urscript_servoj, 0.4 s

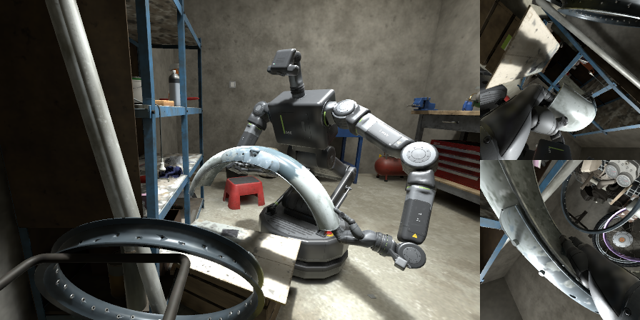R joints 53 15 -74 111 -85 -65 -91, 530 23 744, 43 9 90, 88 17 -44, 29, tips 56 104 75, 27 143 96, 4 153 102, -17 145 98, -40 122 86. L joints 65 62 -94 60 20 94 -157, 470 333 551, 5 -66 75, -31 70 64, 2, tips 16 -36 125, 22 -54 126, 4 -53 125, -12 -52 122, -27 -61 109. Torso joints 29. Camera 1162 565 869, -71 -67 -22, -69 72 2
servoj([0.9218, 0.2664, -1.2940, 1.9299, -1.4857, -1.1391, -1.5897]) # right
rq_move(177) # right
set_thumb([0.056, 0.104, 0.075]) # right
set_index([0.027, 0.143, 0.096]) # right
set_middle([0.004, 0.153, 0.102]) # right
set_ring([-0.017, 0.145, 0.098]) # right
set_little([-0.040, 0.122, 0.086]) # right
servoj([1.1335, 1.0772, -1.6487, 1.0513, 0.3471, 1.6459, -2.7370]) # left
rq_move(250) # left
set_thumb([0.016, -0.036, 0.125]) # left
set_index([0.022, -0.054, 0.126]) # left
set_middle([0.004, -0.053, 0.125]) # left
set_ring([-0.012, -0.052, 0.122]) # left
set_little([-0.027, -0.061, 0.109]) # left
set_torso([0.029])

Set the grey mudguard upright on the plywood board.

servoj([0.9217, 0.2628, -1.2886, 1.9362, -1.4767, -1.1384, -1.5956]) # right
rq_move(178) # right
set_little([-0.040, 0.118, 0.090]) # right
servoj([1.1342, 1.0805, -1.6500, 1.0527, 0.3442, 1.6390, -2.7376]) # left
rq_move(229) # left
set_thumb([0.016, -0.032, 0.125]) # left
set_index([0.022, -0.058, 0.126]) # left
set_middle([0.004, -0.058, 0.125]) # left
set_ring([-0.012, -0.057, 0.122]) # left
set_little([-0.027, -0.066, 0.109]) # left
